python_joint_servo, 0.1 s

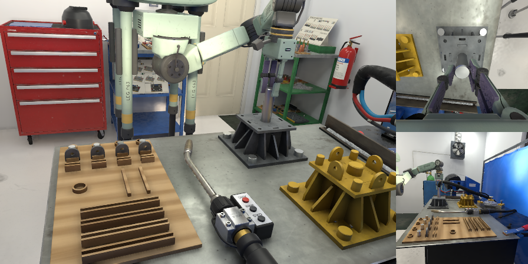R joints -95 110 64 112 61 105 66, 551 218 210, 0 0 -100, -100 1 0, 31. Torso joints 591. Base. Camera 1265 -314 432, -84 36 -40, 36 93 8
arm.servo_j([-1.663, 1.912, 1.111, 1.950, 1.067, 1.837, 1.144])
arm.gripper.move(0.031)
torso.move(0.591)
base.move(0.000, 0.000, 0.000)

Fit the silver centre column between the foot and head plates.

arm.servo_j([-1.663, 1.911, 1.111, 1.951, 1.067, 1.836, 1.143])
arm.gripper.move(0.000)
